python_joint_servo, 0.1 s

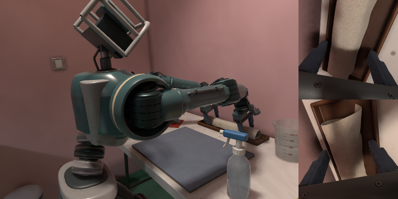R joints 89 4 -112 36 -82 62 -56, 683 -102 788, 29 -1 -96, -96 -1 -29, 70. L joints 90 7 -116 39 -79 60 -57, 684 122 787, 29 1 -96, -96 1 -29, 71. Torso joints 291. Base. Camera -190 -674 1209, 48 85 -23, 86 -51 -9
right.servo_j([1.552, 0.067, -1.959, 0.629, -1.437, 1.084, -0.984])
right.gripper.move(0.070)
left.servo_j([1.578, 0.116, -2.022, 0.682, -1.383, 1.046, -0.993])
left.gripper.move(0.071)
torso.move(0.291)
base.move(0.000, 0.000, 0.000)

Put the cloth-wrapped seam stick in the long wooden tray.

right.servo_j([1.638, 0.133, -1.957, 0.784, -1.442, 1.125, -0.909])
right.gripper.move(0.080)
left.servo_j([1.671, 0.183, -2.022, 0.838, -1.390, 1.083, -0.920])
left.gripper.move(0.080)
